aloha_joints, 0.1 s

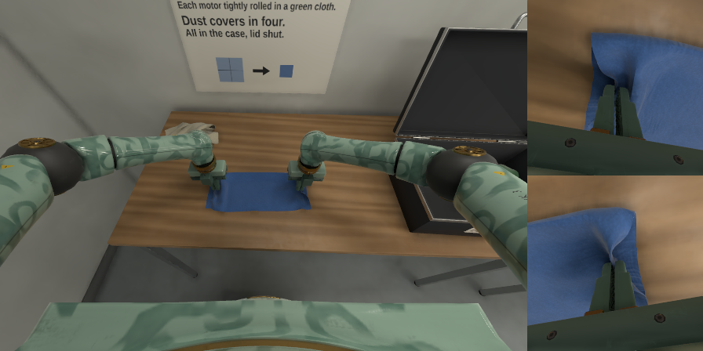R joints 70 22 -97 71 95 -77 -105, 499 -129 25, 1 5 -100, 0 -100 -5, 2. L joints 74 27 -104 71 100 -72 69, 502 172 23, -1 -4 -100, 0 -100 4, 5. Torso joints 399. Base. Head 0 54. Camera 119 0 626, 58 0 -81, 0 -100 0
[1.284, 0.466, -1.812, 1.245, 1.750, -1.248, 1.198, 0.04, 1.215, 0.392, -1.692, 1.242, 1.661, -1.340, -1.833, 0.02, 0.399, 0.000, 0.000, 0.000, 0.002, 0.949]

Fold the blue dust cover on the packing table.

[1.276, 0.459, -1.815, 1.234, 1.739, -1.242, 1.200, 0.09, 1.207, 0.384, -1.694, 1.225, 1.657, -1.338, -1.840, 0.16, 0.399, 0.000, 0.000, 0.000, 0.002, 0.948]
